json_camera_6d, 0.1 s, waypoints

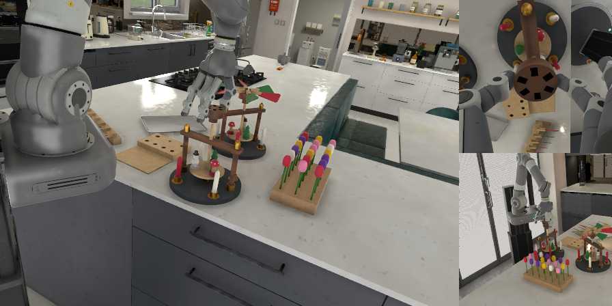R -44 -133 974, -16 91 39, -60 23 -77, 52, tips 0 -39 175, 30 95 176, 0 37 178, -30 95 176. Base. Camera 569, 14 -89 -43
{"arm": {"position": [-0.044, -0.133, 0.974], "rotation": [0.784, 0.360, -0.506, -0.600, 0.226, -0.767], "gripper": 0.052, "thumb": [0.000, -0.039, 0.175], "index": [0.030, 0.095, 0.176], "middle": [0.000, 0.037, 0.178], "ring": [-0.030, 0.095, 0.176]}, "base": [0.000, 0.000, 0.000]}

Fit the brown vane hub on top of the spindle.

{"arm": {"position": [-0.044, -0.130, 0.975], "rotation": [0.785, 0.360, -0.504, -0.598, 0.228, -0.768], "gripper": 0.038, "thumb": [0.000, -0.009, 0.166], "index": [0.030, 0.095, 0.176], "middle": [0.000, -0.009, 0.159], "ring": [-0.030, 0.096, 0.176]}, "base": [0.000, 0.000, 0.000]}
